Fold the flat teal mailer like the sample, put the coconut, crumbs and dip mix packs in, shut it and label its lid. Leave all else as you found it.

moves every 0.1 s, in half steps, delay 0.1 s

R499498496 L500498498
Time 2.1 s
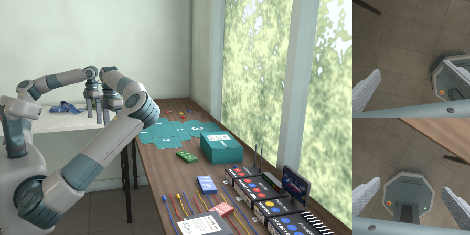C517 R430616563500600500559500419128e470565490 L384627655500600500559500419128e302581642

R499494496 L500494498
R500484498e501488504 L500484498e504486501
R500470498e501472504 L499468496e504470501
R499454496e501456504 L499450496e504454501
R499440496e498448502 L499438496e504444499
R499432496e498444502 L499432496e506442499
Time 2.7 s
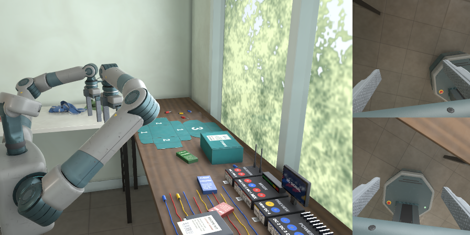C517 R430612563500600500559500419128e470561490 L384623655500600500559500419128e302577642

R500432498e498444502 L499432496e506440499
R500438498e499446504 L499436496e504442501
R500442498e501446504 L500442498e504444501
R499444496e503448504 L500444498e504446501
R499444496e500448502 L500442498e504444501
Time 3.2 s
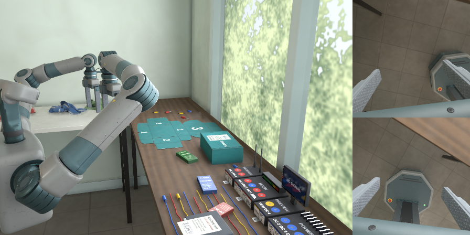C517 R430599563500600500558500419128e469549490 L384610655500600500559500419128e303565642

R499446496e500448502 L499444496e504446501
R499446496e500448502 L499444496e504446501
R499446496e501448504 L499444496e502446502
R499444496e503448504 L499444496e502446502
R500450498e505450503 L499450496e502448502
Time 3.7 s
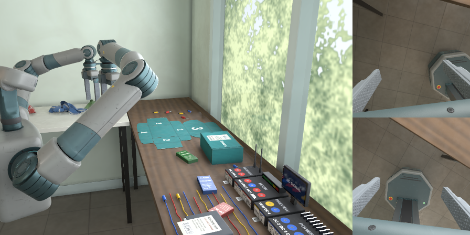C517 R430588563500600500559500419128e469538490 L384599655500600500559500419128e303554642

R500462498e505458503 L499462496e501456504
R499478496 L500478498
L500488498
hold
hold
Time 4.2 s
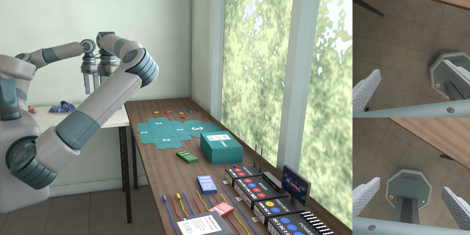C517 R430581563500600500559500419128e470530490 L384592655500600500559500419128e302546642

hold
B500501500
B501505498
B503512496
B505519493
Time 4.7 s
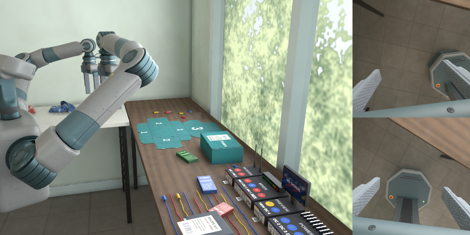C517 R430581563500600500558500419128e469530490 L384592655500600500558500419128e302546643

B506525492
B508530490
L498498498 B509535488
B511541486
R500498498 B512546484
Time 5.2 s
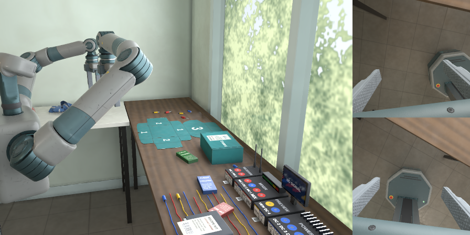C517 R427581576500600500555500417128e464530500 L384592669500600500555500417128e302546658

B513550482
B514554481
B515559480
B516562479
B517564477
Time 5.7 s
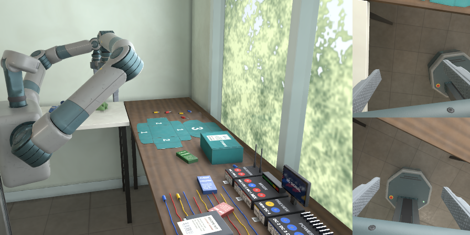C517 R422581598500600500549500413128e454530519 L386592694500600500549500413128e304546687

B518566477
B518569476
B519570476
B519571475
B519570476
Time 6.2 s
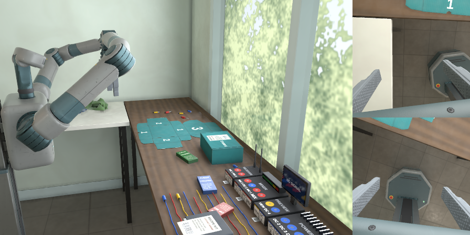C517 R418581627500600500541500409128e444530544 L391592726500600500541500409128e308546725

B518570476
B518569476
B518568476
B518565477
B517563478
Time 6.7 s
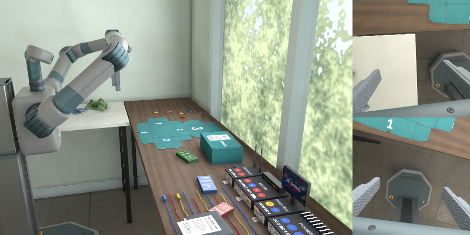C517 R417581656500600500533500406128e435530571 L399592757500600500533500406128e317546764

B516560479
B515556481
B513552482
B512548484
B511543485
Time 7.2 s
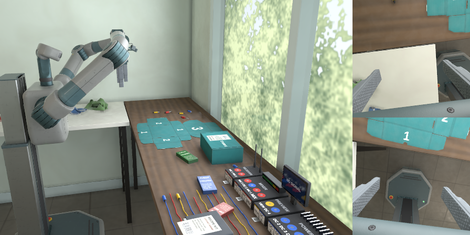C517 R419581680500600500526500403128e430530595 L408592782500600500526500403128e327546796

B510537487
B508532489
B507527491
B505521492
B503514495
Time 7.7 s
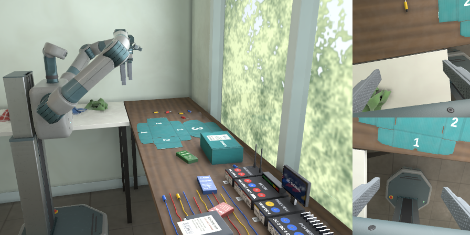C517 R420581694500600500522500402128e427530609 L414592796500600500522500402128e334546816

B502508497
hold
hold
hold
hold
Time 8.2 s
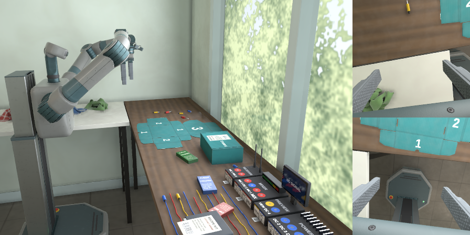C517 R420581695500600500521500402128e427530612 L415592798500600500521500402128e336546820

hold
R537520466502500500460 L529518475500500500460
R578540431502500500460 L559536450498500500460
R614558401504500501460e544566402 L586550430498500500460
R627564391504500501482e541572397 L597554422498500498500
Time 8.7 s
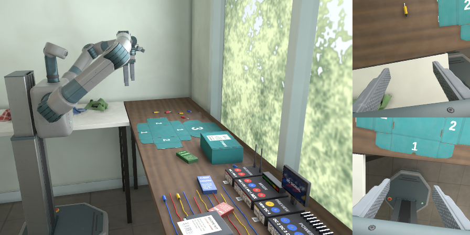C517 R427584690500600500521500402088e429533608 L420595795500600499521499402088e339546819

R625566394e533572400 L596558424496500499500
R620564396502500500500e528574409 L590558427495502497500
R620564396502502500500e521572412 L588560430e599522471
R624566396502502500500 L590560427495500497500e602526466
R623570394 L592564427
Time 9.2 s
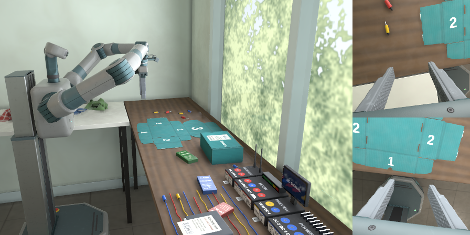C517 R453598669499600503521503402070e436548587 L440608780500600497520497402071e358544812

R622576396504500499500 L590568429495500497500
R614584401 L583576433
R609594406 L576586440
R600608414502500498500e507572456 L561598450498500498500e576540468
R588624426e508574462 L547610462e563546476
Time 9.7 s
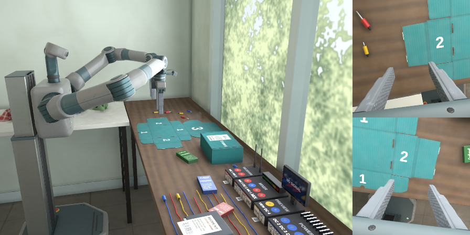C517 R477615648498600506520506402070e438563573 L458623766501600495520495402071e377550804

R559642448e510578470 L527620478498500498500e545552491
R530654473e511580480 L511622490e535556501
R510646488 L502608498e523552507
R500622498 L498584500e517542505
R498578498 L498552500
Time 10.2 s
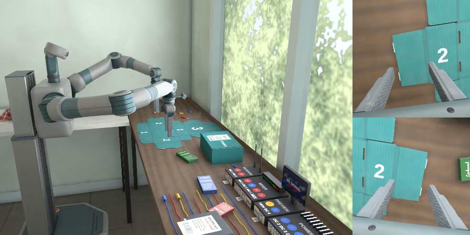C517 R488644640498600506520506402070e440578566 L463647762501600494520494402071e386560802

hold
R498512500502502500500
hold
L496498499
hold
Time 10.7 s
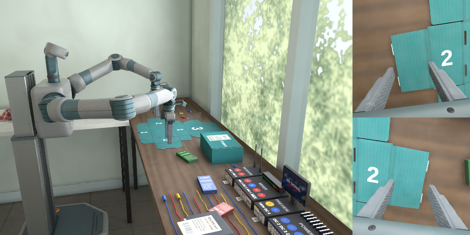C517 R487652640499600506520507402070e440583565 L463652762501600494520494402071e387563802

hold
hold
R496496499 L496496499
hold
L496496499
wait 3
R501522504 L502524502
R503546508 L507548505
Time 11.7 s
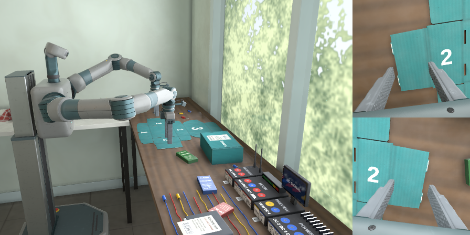C517 R487652640499600506520507402070e440583565 L462652762501600494520494402071e387563802

R504558510 L507558503
R502548510 L506548501
R496528513500500498500 L503528491
R494510515 L500510484
R494502515 L499502482e514496486
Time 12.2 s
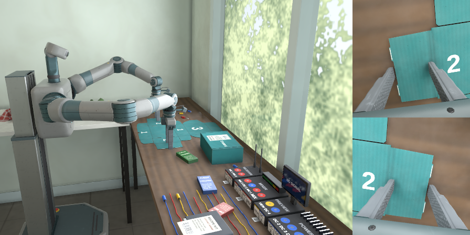C517 R488660642499600506520506402070e441588566 L464660762501600494520494402071e389568802

R494494515 L500494486e508492489
R494474515 L502474486e505490491
R493452519 L501452482e501484492
R490434528 L504434471e502476488
R488428538504498501500 L504430459e507472481
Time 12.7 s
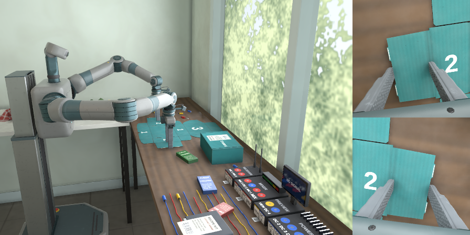C517 R488658643499600504519504402071e442586568 L464658761501600496520496402073e390565801

R486436551 L508436448e514474474
R488446550 L508446448
R494460515 L502458484
R504480471 L492480528
R511540442510500502500 L487542557490500498500e471540547
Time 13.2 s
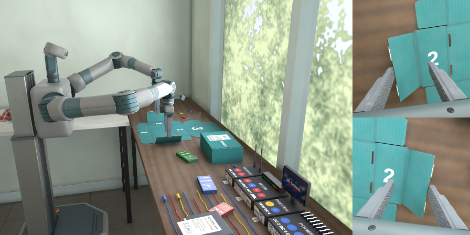C517 R486645649499600504520504402070e443580573 L465645755501600496520496402071e391559797

R510594444514500502500 L484594555485500496500e478568552
R501598478514500502500 L489598522485500496500
R496562513512500502500 L500562488490500498500
R493520523 L504522475
L501502482498500498500
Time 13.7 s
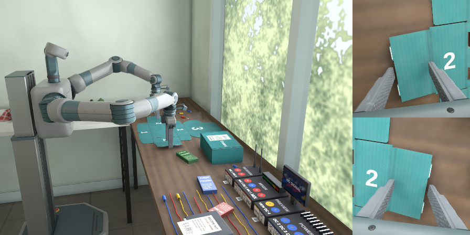C517 R488658642498599512520512403070e440588564 L463658762502599488520488403071e387568804

R493498509
hold
hold
R493478519512500502500e500494500
R492458530523500505500
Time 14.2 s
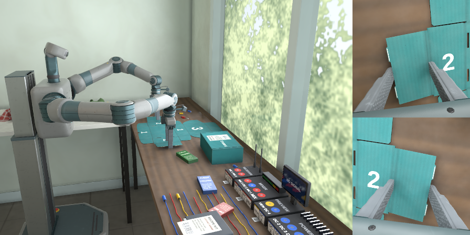C517 R488659643498599512520512403071e441589564 L464659761502599488520488403072e387568804

R490442540531500505500
R487440547537498506500
R486450551540498508500
R489462544540500508500
R492472530533500507500
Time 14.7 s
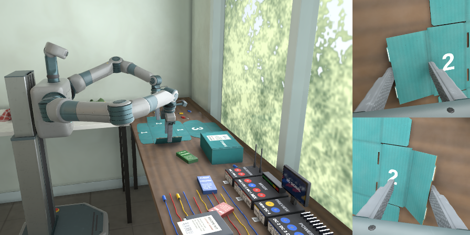C517 R486649649494595529519530407070e439588561 L464659760503599488520487403071e388568804

R495484517527500506492
R495508507517500503500
R498528502510500502480
R498544498504500501500
R499546496502500500479
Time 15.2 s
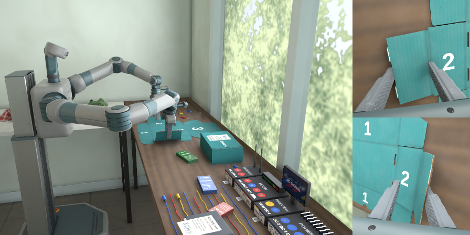C517 R486648652491589545518546413043e437594557 L464659760503599487520487403071e388568804

R499540492
R500530488
R498518490
hold
R498502498
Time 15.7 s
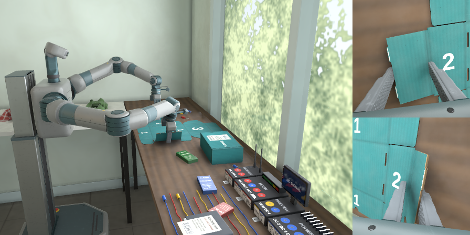C517 R486656651491588546518547414022e436598555 L464659760503599487520487403071e388568804

R498500498498500500478
hold
R498498500
hold
R498498500500500500500
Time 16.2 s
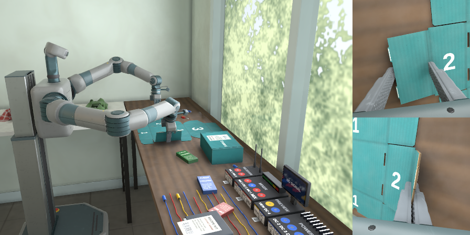C517 R486656650491588546518547413002e436598555 L464659759503599487520486403071e388568804

R497498505
R497498509 L498496498498500500500
R497498509 L501478492490500498500
R497498507 L501458482481500495500
L506444471470500492500
L506442461467500493500
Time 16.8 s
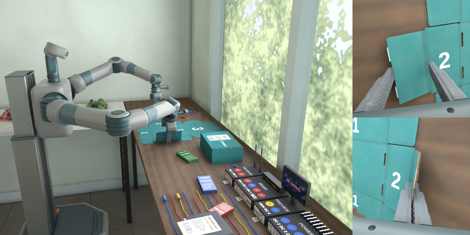C517 R486656651491589546518546413002e436598556 L464655759504598481520481404072e386569805

R496500503 L507450454462500492500
R498500500 L507460454462502492500e487526518
Re502498502 L505472467467500493500
L503484481475500494491
L498508490483500497500
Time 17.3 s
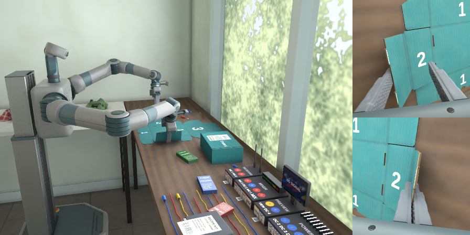C517 R486656651491588546518547414002e436598555 L466646751508591459518458411071e382572810

L497530496491500497480
L498542500
L498546502500500500480
L497540507500500500500
L496532511
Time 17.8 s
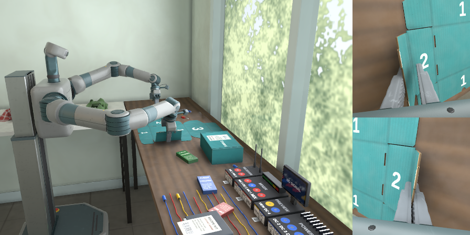C517 R486656651491588546518547414002e436597555 L466653751509588454518453413022e381577812

L496520511
hold
hold
L498498500500500500478
L498498498
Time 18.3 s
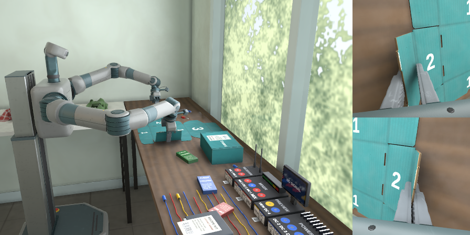C517 R486656651491588546518547414002e436597555 L465656753509588454518453413021e380580813

hold
hold
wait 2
R498488500483500497500 L498490498517500503500
R497478507469500493500 L499480494533500507500
R496470511456500491500 L500470490546500509500e553420435
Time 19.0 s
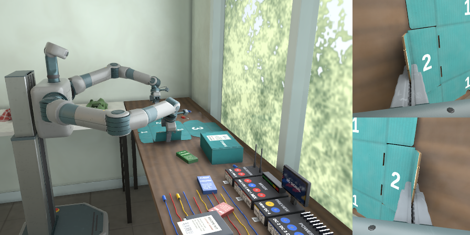C517 R486656652491589545518546413002e437597556 L465656752509588454518453413002e381580813

R496466513454500489500 L502466486548502509500e557416424
R495460517454500491500 L503460479544502509500
R494452525460500492500 L504452473540500508500
R490442538473500494500 L506442461527500506500
R486438553 L508438448
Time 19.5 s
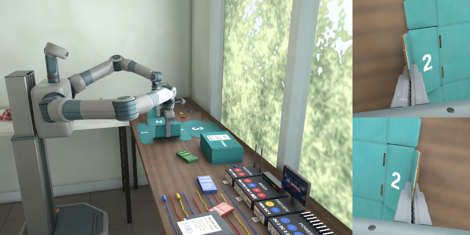C517 R485649654497599516520516403002e443584571 L466649749503599484520484403002e390563799

R484440565e512460565 L510440434
R481450574 L512448423
R480462582 L515464417e534480444
R479478586 L517478412e539486439
R479494588 L516498410e541498441
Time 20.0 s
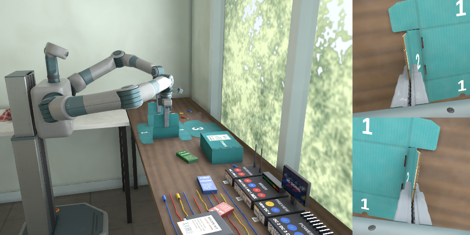C517 R483639667498600509520509402002e446576585 L469639737502600491520491403002e396555788

R481508584502500502540 L515512415498502498540e542508445
R485512561502500502540 L511518438498500498540e532512461
R491508534502500500540 L505514465498500498540e519512479
R496500511502500500528 L500504486498500498529e509508493
hold
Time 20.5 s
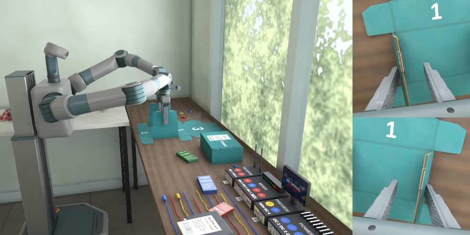C517 R480639682498600509520510402063e448575597 L472639722502600491520491403051e403554778

R498504498
R499494494 L497494505498500500500
R503468469504500499500 L490468530496500499500
R509442438506500501500 L483442561494500499500
R511440403506500501500 L472438593494500499500e446490569
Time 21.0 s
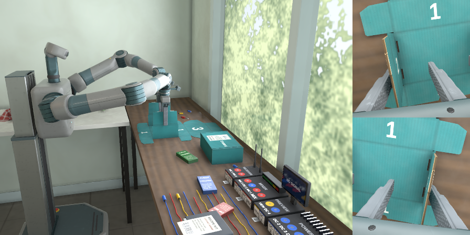C517 R480639681498599510520510403070e448575596 L471639723502599490520489403070e402554779

R508456381 L461454611e437498579
R500484370 L448482619e432506583
R488504370 L437506613e428514584
R456516385 L414518588e423510579
R421522407498500500500 L391524551502500502500e422504571
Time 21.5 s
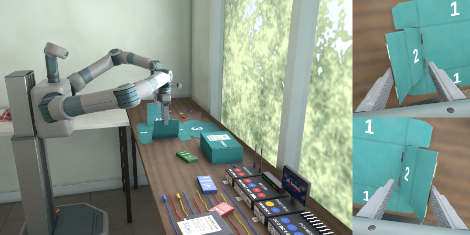C517 R481631658498599513520513403070e442574575 L464631744503599487520486403070e388553796

R390526442496500499500 L376526507504500501500e431496553
R377530477494500499500 L376528471506500501500e452492532
R382546512492498499500 L396544443509500503500e488492504
R401562538492500501500 L424562425509500503500e523494478
R432584555492500501500 L459584421507500503500e556504459
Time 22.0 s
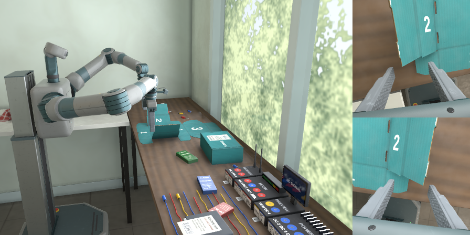C517 R461637647499599511520511403070e436576559 L441637746503599490520489403070e375553807

R459592559494500501500 L487592429507500503500
R479572546 L499570452
L500540474
hold
hold
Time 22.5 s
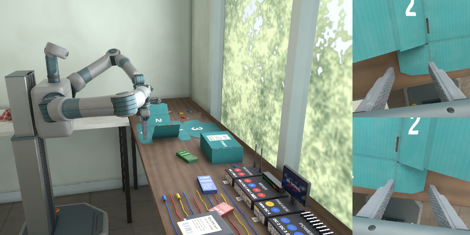C517 R453653657499600506520507402070e441581569 L437653734501600494520494402070e385554799

hold
L500498500
R500500500
L500498500
R500500500 L500498500
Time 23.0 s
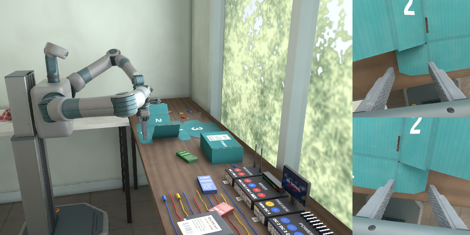C517 R453653657499600507520507402070e441581569 L437653734501600494520494402070e385554799

hold
L500498500
L500498500
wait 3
R491520497498500500500 L495520497500502500500
R489540496 L493540493
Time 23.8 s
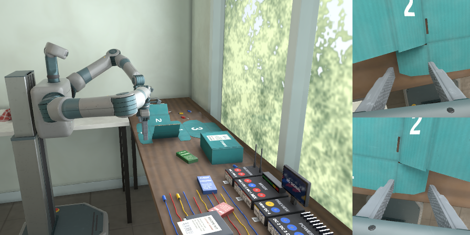C517 R453653657499600507520507402070e442581569 L437653734501600494520494402070e386554799

R490548498498502500500e505520505 L493550493
R494542501 L497544492
R493524509 L500526488
R492510515 L501510482e518502485
R493502517 L501502482
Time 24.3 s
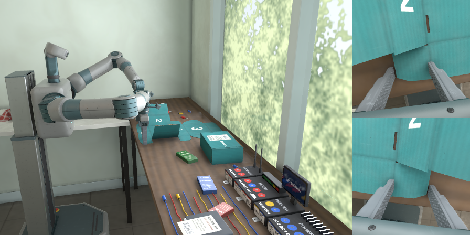C517 R452660657499600505519506402071e442584570 L437660733501600494519494402071e388558798

R494496515 L502496484
R496480513 L500480486
R496462515 L502462484
R493448521 L503446477
R490442528 L503442469
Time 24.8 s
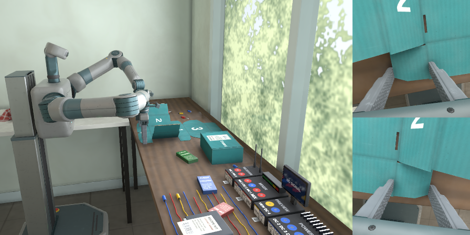C517 R451659658499600503519504402072e443582572 L437659732501600496520496402072e389556796

R489446536 L504446461
R491452536 L504454463e503480483
R498468502 L497468496e485490508
R505488465 L491488536492500499500e465508538
R508534448510500500500 L488532552490500498500
